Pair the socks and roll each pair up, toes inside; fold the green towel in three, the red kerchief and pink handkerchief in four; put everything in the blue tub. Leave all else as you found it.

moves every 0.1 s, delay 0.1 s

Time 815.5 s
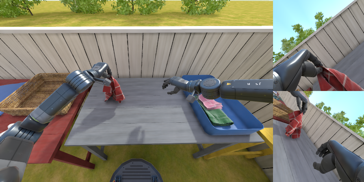C546 R548597349472590532441457569027t515526624i521568625m504567625r488568621l472570610e625527269 L459580364512582556484557420000t514461625i522449626m508451626r488453622l472451609e391589275 E500543

L500499499
hold
hold
hold
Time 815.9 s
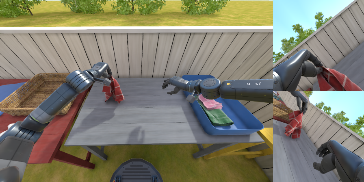C546 R548597349472590532441457569027t515526624i521568625m504567625r488568621l472570610e625527269 L459580364512582556484557420000t514461625i522449626m508451626r488453622l472451609e392589275 E500543

hold
hold
hold
hold
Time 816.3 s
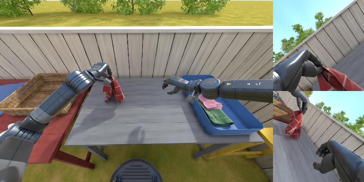C546 R548597349472590532441457569027t515526624i521568625m504567625r488568621l472570610e625527269 L459580364512582556484557420000t514461625i522449626m508451626r488453622l472451609e392589275 E500543

hold
hold
R496500499501501501500t500498500i500501500m500502500r500502500l500502500 L502498500500499500500
R492502499503503501500 L505497502500497500500
R488504499505505502500 L508496505500494500500
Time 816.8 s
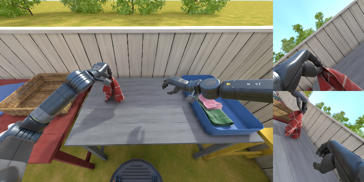C546 R548597349472590533442457569027t515526624i521568625m504568625r488568622l472570610e626528270 L459580365512582556484557420000t514461625i522449626m508451626r488453622l472451609e392589276 E500543

R485505499506506503500e503523506 L511496507500492500500
R484505500507507503500e503528507 L512496507500492500500
R483506499507507503500e501528509 L512495507500492500500
R483505499507507503500e498528510 L512495507500492501500e513501511
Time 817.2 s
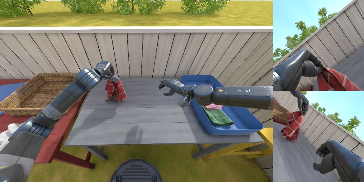C546 R542599349472586542449450570030t515524624i521569625m504569625r488570622l472572610e626536272 L463578367506582557492557418000t514460625i522449626m508451626r488453622l472451609e400591282 E500543

R483505499507506503500e496528512 L512495507500492501500e523499516
R483505499507506503500e493524514 L511494507500491500500e524501516
R483506499507507503500 L512496507500491500500
R482505500507507503500 L511494507501492500500
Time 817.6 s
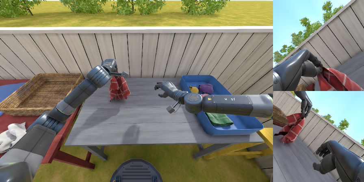C546 R535602350473581553458441569030t515524624i521569625m504569625r488570622l472572610e624547277 L468577371499582557502557418000t514460625i522449626m508451626r488453622l472451609e409591289 E500543

R482506500507507503500 L512495506500492500500
R482505499507507503500 L511494506500492500500
R483505499507507503500 L511495507500492500500
R482506500507506503500 L511495507501492500500
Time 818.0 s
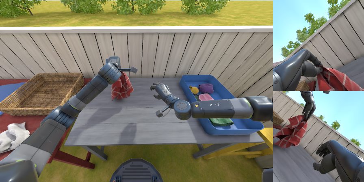C546 R528605350476574563468433567030t515524624i521569625m504569625r488570622l472572610e618554285 L473575374492582556511557419000t514460625i522449626m508451626r488453622l472451609e419590294 E500543

R482506500506506503500e478518518 L512495507500491500500
R482506500506507503500e476518518 L512495507500491500500
R483506500507507502500e476520516 L512495507500492500500
R483506500507507502500e475522514 L511495507501492500500
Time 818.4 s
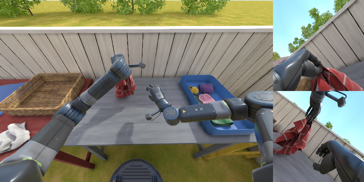C546 R522607351479567571476426563030t515524624i521569625m504569625r488570622l472572610e609563292 L477574377486582555520557420000t514460625i522448626m508451626r488453622l472451609e429587299 E500543

R482505499507507503500e474521513 L511494507501492500500
R482506499507507503500 L511494507500492500500
R483505500507506503500 L511495506500492500500
R486504500505505502500 L509496505500494500500
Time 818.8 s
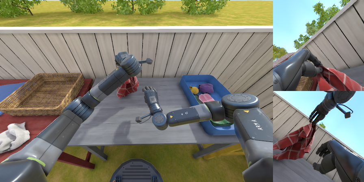C546 R514610351484558580487419557030t515524624i521569625m504569625r488570622l472572610e598572297 L482572381479582553531557424000t514460625i522448626m508451626r488453622l472451609e438584302 E500543

R490503500504504501500 L507497503500496501500
R494502499 L503497501
R497499499501501501500 L501498499501499500500
L499499499
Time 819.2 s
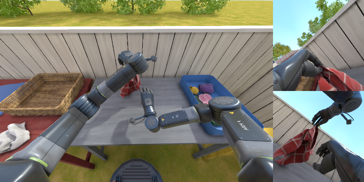C546 R510611352488553584492415552030t515524624i521569625m504569625r488570622l472572610e591577299 L485571383475582551535557426000t514460625i522448626m508451626r488453622l472451609e444581304 E500543

R500499499500500500500
hold
hold
hold
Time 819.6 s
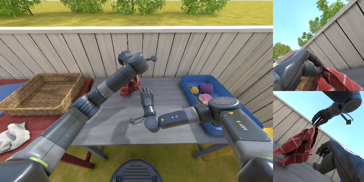C546 R510611352488553584493415552030t515524624i521569625m504569625r488570622l472572610e591578299 L485571383475582552536558426000t514460625i522448626m508451626r488453622l472451609e445581304 E500543

hold
hold
hold
hold
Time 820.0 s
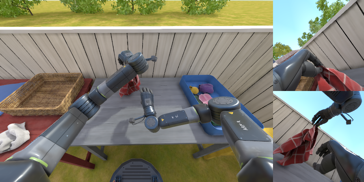C546 R510611352488553584492415552030t515524624i521569625m504569625r488570622l472572610e591578299 L485571383475582552536558426000t514460625i522448626m508451626r488453622l472451609e444581304 E500543

hold
hold
hold
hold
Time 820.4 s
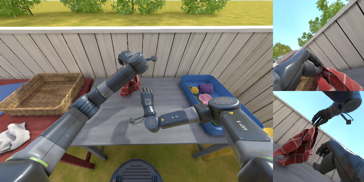C546 R510611352488553584492415552030t515524624i521569625m504569625r488570622l472572610e591578299 L485571383475582552536558426000t514460625i522448626m508451626r488453622l472451609e444581304 E500543

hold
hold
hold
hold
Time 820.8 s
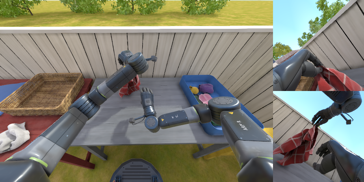C546 R510611352488553584492415552030t515524624i521569625m504569625r488570622l472572610e591578299 L485571383475582552536558426000t514460625i522448626m508451626r488453622l472451609e444581304 E500543

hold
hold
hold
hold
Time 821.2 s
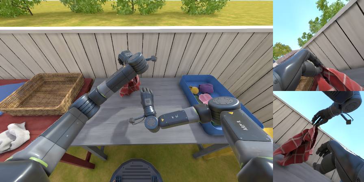C546 R510611352488553584492415552030t515524624i521569625m504569625r488570622l472572610e591578299 L485571383475582552536558426000t514460625i522448626m508451626r488453622l472451609e444581304 E500543

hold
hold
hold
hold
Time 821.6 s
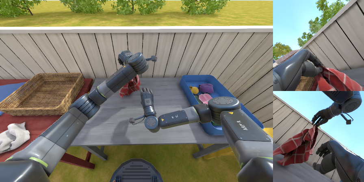C546 R510611352488553584492415552030t515524624i521569625m504569625r488570622l472572610e591578299 L485571383475582552536558426000t514460625i522448626m508451626r488453622l472451609e444581304 E500543

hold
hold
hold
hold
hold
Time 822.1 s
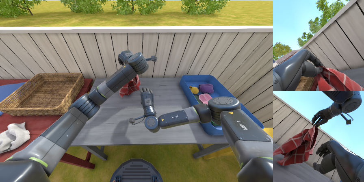C546 R510611352488553584492415552030t515524624i521569625m504569625r488570622l472572610e591578299 L485571383475582552536558426000t514460625i522448626m508451626r488453622l472451609e444581304 E500543

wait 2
R499497501502500500500t500502500m500498500r500498500l500498500 L499496499
R498496502504501500500t500503500m500499500 L499494499
R498495504507501501500t501508498i499497499m500498499e492501503 L500492499
R497493506509502501500t500501500i499500500m500499500 L500491499
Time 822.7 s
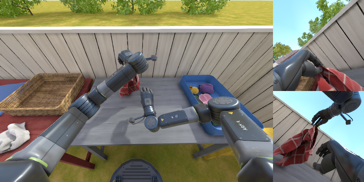C546 R510610352488551585493414550028t515526624i521569625m504568625r488569622l472570610e591578299 L485570383475582552536558426000t514460625i522448626m508451626r488453622l472451609e445581304 E500543

R497492508510502501500t500505499i500498500m500498500 L499490499
R497492508510502501500t500507499i500497500m500497500 L499490499
R497492507511502500500t500497500i500500501m500501500 L499489498501500500500
R498492507511502500500t500495501m500501500 L499489498
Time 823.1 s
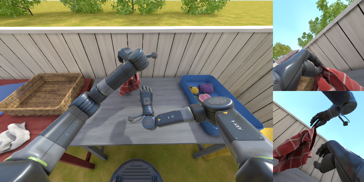C546 R509608355490540591495408540022t515530623i521567625m504567625r488568621l472570610e587579300 L485567383475582552536557426000t514460625i522448626m508451626r488453622l472451609e445579305 E500543

R498493508510501501500 L499490499
R497492508510501501500 L500490499
R497492508510502501500 L500490499501500501500
R497492508510502501500e487502504 L499489499
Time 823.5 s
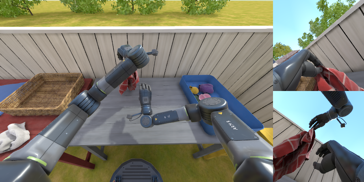C546 R508604360492524597497403524026t515527624i521568626m504567625r488568621l472570610e583581301 L485563383475581552535558427000t514460625i522448626m508451626r488453622l472451609e446577305 E500543

R498493508510502501500e487501504 L499489499
R498492508510502501500 L499489498
R497492507510502501500 L500490498501500500500e499492502
R497492507510502501500e490509499 L500490498
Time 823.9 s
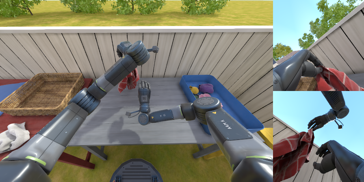C546 R507601364494510599499400510026t515527624i521568626m504567625r488568621l472570610e578582302 L485559383474581553535559427000t514460625i522448626m508451626r488453622l472451609e446575306 E500543

R498494506508501501500e493511497 L500491499
R499496504506501500500e495509497 L500494499
R499497502e497504498
hold
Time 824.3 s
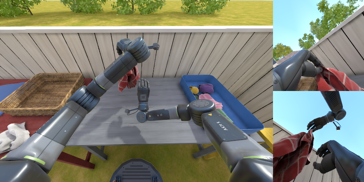C546 R507598367496498600501400498026t515527624i521568626m504567625r488568621l472570610e575586301 L485556383474580554535560428000t514460625i522448626m508451626r488453622l472451609e446572307 E500543

R500499499 L499499499
hold
hold
hold
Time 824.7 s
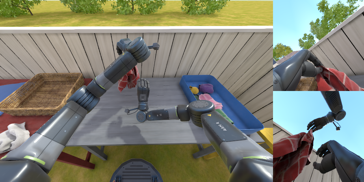C546 R507598367496497600500400497026t515527624i521568626m504567625r488568621l472570610e574586301 L485556383474580554535560428000t514460625i522448626m508451626r488453622l472451609e446572307 E500543

hold
hold
hold
hold
